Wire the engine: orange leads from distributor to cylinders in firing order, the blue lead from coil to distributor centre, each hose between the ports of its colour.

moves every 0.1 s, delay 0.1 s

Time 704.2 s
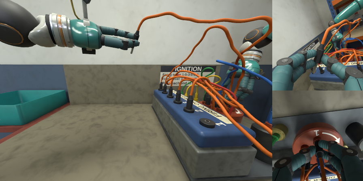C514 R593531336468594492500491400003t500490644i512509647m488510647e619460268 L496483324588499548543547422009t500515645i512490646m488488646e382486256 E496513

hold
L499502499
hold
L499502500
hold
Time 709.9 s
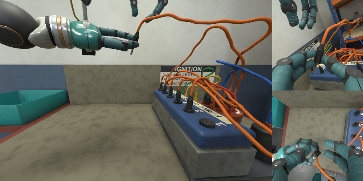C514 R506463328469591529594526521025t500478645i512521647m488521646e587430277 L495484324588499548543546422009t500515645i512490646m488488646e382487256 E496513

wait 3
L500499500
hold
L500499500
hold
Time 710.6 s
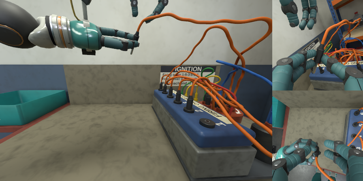C514 R506463328469591528594526521025t500478645i512521647m488521646e587430277 L496484324588499548543546422009t500515645i512490646m488488646e382487256 E496513

hold
R498506496501499499500
R496513491501498498500
R494520487501497496500
R493525484502497495500
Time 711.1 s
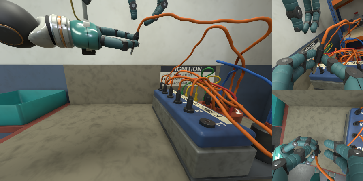C514 R505466326470591529594524523025t500478645i512521647m488521646e587430277 L496484324588499548543546422009t500515645i512490646m488488646e382486256 E496513

R492525486502497496500
R493522491501497497500
R495517497e497501502
R497513501
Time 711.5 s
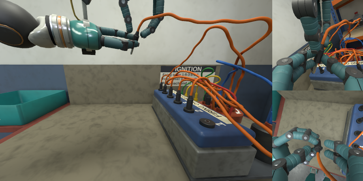C514 R502477321474592530594518528025t500478645i512521647m488521646e587432278 L496484324588499548543546422009t500515645i512490646m488488646e382486256 E496513

R498506501
hold
R500500500
hold
Rt500504500i500496500m500496500
R500500501t500505500i500495500m500495500
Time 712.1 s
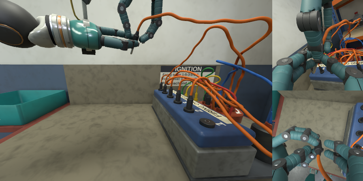C514 R501479321474592530594518528025t500478645i512521647m488521646e586432279 L496484324588499548543546422009t500515645i512490646m488488646e382486256 E496513

R500499502t500505500i500495500
Rt500505500i500495500m500495500
Rt500505500i500495500m500495500
Rt500505500i500495500m500495500
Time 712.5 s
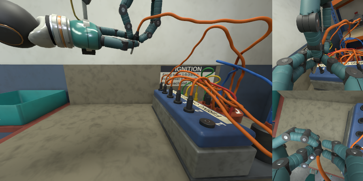C514 R501479322474592530594518528015t500484645i512516647m488516646e586432279 L496484324588499548543546422009t500515645i512490646m488488646e382486256 E496513

Rt500501500i500495500m500495500
Ri500495500m500498500
Ri500494500m500500499
Ri500494499
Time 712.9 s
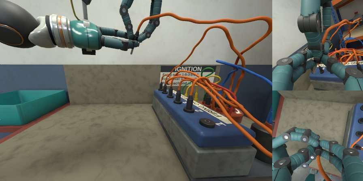C514 R501479322474592530594518528010t500485646i512512647m488512647e586432279 L496484324588499548543546422009t500515645i512490646m488488646e382486256 E496513

Rt500502499i500498499m500499500
Rt500510496i500492496m500493498
Rt500518492i500487493m500487495
Rt500522489i500482492m500483493
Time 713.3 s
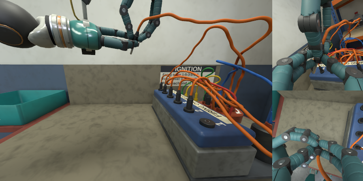C514 R501479322474592530594518528009t500485646i512510647m488512646e586432279 L495484324588499548543546422009t500515645i512490646m488488646e382487256 E496513

Ri500483492
Rt500518491i500483492m500483492
hold
R500500500
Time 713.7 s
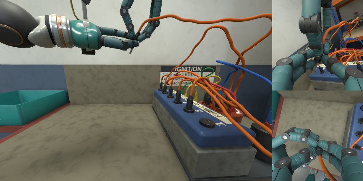C514 R501479322474592530594518528004t500489644i512509646m488511646e586432279 L495484324588499548543546422009t500515645i512490646m488488646e382487256 E496513

Li500508497
Lt500493498i500506498m500505499
Lt500498499i500502499m500502499
Lt500501500i500499500m500499500
Lt500502500i500498500m500498500
Lt500503500i500497500m500497500
Lt500504500i500495500m500496500
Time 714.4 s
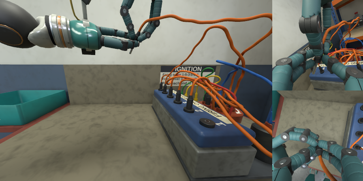C514 R501479322474592530594518528004t500489644i512509646m488511646e586432279 L495484324588499548543546422012t500517646i512488646m488487646e382487256 E496513

Lt500506500i500490500m500493500
Lt500504500i500490500
Li500493500
Li500498500
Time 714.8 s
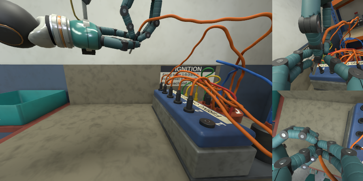C514 R501479322474592530594518528004t500489644i512508646m488511646e586432279 L496484324588499548543546422024t500522646i512480646m488481646e382486256 E496513

L499500499m500499500
L492500495i500501500
Ri500485493m500482492 L484500491
L480500489
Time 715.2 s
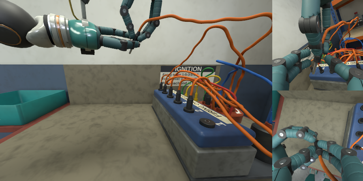C514 R501479322474592530594518528004t500489644i512508646m488511646e586432279 L494484323588499548543546422026t500522646i512478646m488480646e380486255 E496513

L481501489
L488501494
L496500498
hold
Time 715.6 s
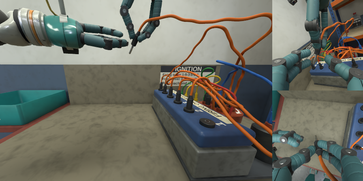C514 R501479322474592530594518528004t500489644i512508646m488511646e586432279 L487484319588499548543546422026t500522646i512479646m488479646e375483248 E496513

hold
R502500498500497498500 L492500499
R504500497500494495500 L482500497
R508500495499489491500 L469501495
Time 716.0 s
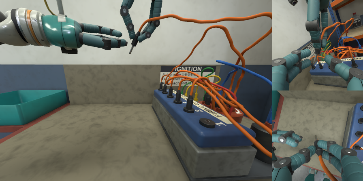C514 R502479321475592529594517529004t500489644i512508646m488511646e586432279 L486484319588499548543546422026t500522646i512479646m488479646e374482247 E496513

R511501492497485488500 L459501494
R515501490496481485500 L452501494
R518502489495478483500 L451501494499500500500
R520503486494476482500t500517492m500481491 L452501494
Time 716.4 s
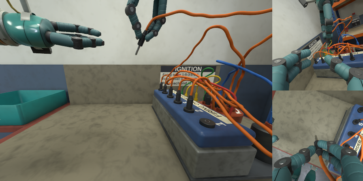C514 R507479318485596522588503548004t500489644i512508646m488511646e585432279 L469484317588499548543547423026t500522646i512479646m488479646e368471235 E496513

R522505484494475483500 L457501495
R524507482494476484500 L467501496
R526510480494477484500e503497497 L479501497
R527512478495479484500e507498496 L490500499
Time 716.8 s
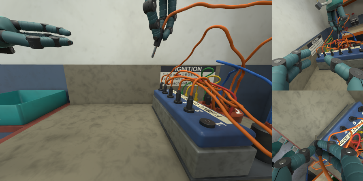C514 R518482310506599510560488579004t500489645i512508646m488511646e585432279 L450484314588499548543546422026t500522646i512479646m488479646e365462222 E496513

R527513478495480486500e509501497
R525516479495483488500
R523519481495486489500
R520521485496489491500
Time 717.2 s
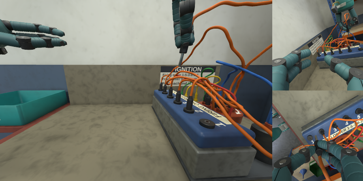C514 R528488302522597508535485592004t500488645i512508646m488511646e588433278 L448484313588499548543546422026t500522646i512479646m488479646e365463222 E496513

R516524488497492494500
R512526492498495496500
R509527494499497498500
R507527496
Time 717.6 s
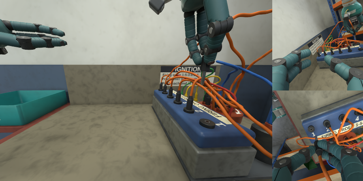C514 R536498296530595507521486597004t500488645i512508646m488510646e591437279 L448484313588499548543546422026t500522646i512479646m488479646e365463222 E496513

R506526497e504508502
R505522498
R503516499
R501509499
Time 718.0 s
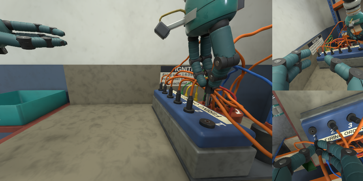C514 R538509295531595507520486597004t500488645i512508646m488510646e593441280 L448484313588499548543546422026t500522646i512479646m488479646e365462222 E496513

hold
hold
hold
R500504499499500500500
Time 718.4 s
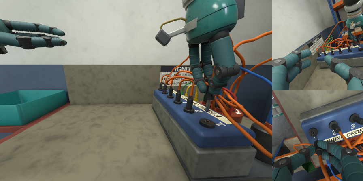C514 R539511295531595507520486597004t500488645i512508646m488510646e593442281 L448484313588499548543546422026t500522646i512479646m488479646e365462222 E496513

R500509497498501500500
R500511497
R500511498
R500510499
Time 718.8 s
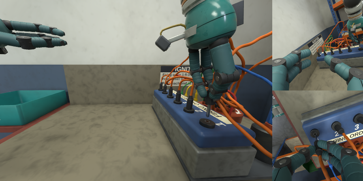C514 R539514294531595505521488597004t500488645i512508646m488510646e593443281 L448484313588499548543546422026t500522646i512479646m488479646e365462222 E496513

R500508500i500486493m500481490
R500505500
Rt500519490i500485492m500484493
hold
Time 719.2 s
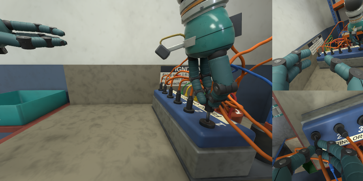C514 R539518294531595505521488597003t500488645i512508646m488510646e593445282 L448484313588499548543546422026t500522646i512479646m488479646e365462222 E496513

hold
R500504500t500522488i500482491m500482491
R500508500500499499500m500481491
R501509500
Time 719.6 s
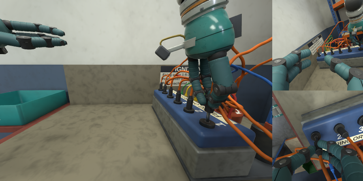C514 R539518293531595505521488597003t500489644i512508646m488511646e593446282 L448484313588499548543546422026t500522646i512479646m488479646e365462222 E496513

R501509500t500522488
R501511500
R501512499
R502513500
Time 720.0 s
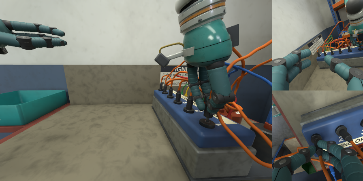C514 R539521294532595506520487597003t500489644i512508646m488511646e592447283 L448484313588499548543546422026t500522646i512479646m488479646e365463222 E496513

R503514500
R503513499
R503513499
hold
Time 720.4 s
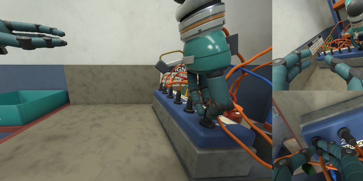C514 R539524294531595506520487597003t500490644i512508646m488511646e593449284 L448484313588499548543546422026t500522646i512479646m488479646e365463222 E496513

R503512500
hold
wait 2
R504508500
R504505500
